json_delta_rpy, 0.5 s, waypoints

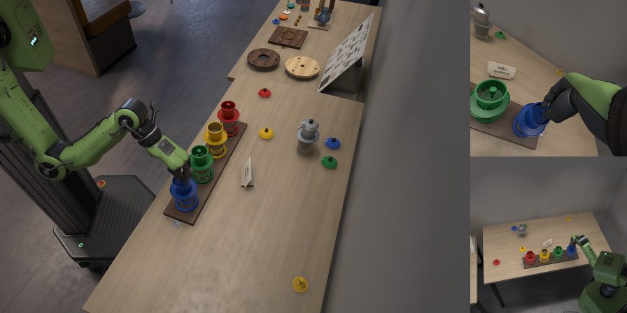R 526 -284 178, 0 0 -100, 88 -48 0, 3, tips 15 37 125, 24 54 125, 6 57 126, -10 42 57. Base. Camera 686 -819 900, 0 64 -77, 100 -1 0

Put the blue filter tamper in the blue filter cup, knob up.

{"arm": {"position": {"x": 0.1, "y": -0.3, "z": -22.1}, "rotation": {"roll": 0.0, "pitch": 0.0, "yaw": 0.7}, "grip": 0.06, "thumb": {"thumb_x": -0.1, "thumb_y": -1.7, "thumb_z": 0.0}, "index": {"index_x": 0.0, "index_y": 1.6, "index_z": 0.0}, "middle": {"middle_x": 0.0, "middle_y": 1.8, "middle_z": -0.1}, "ring": {"ring_x": 0.0, "ring_y": -0.8, "ring_z": 0.8}}, "base": {"forward": -0.3, "left": 0.0, "turn_left": 0.0}}
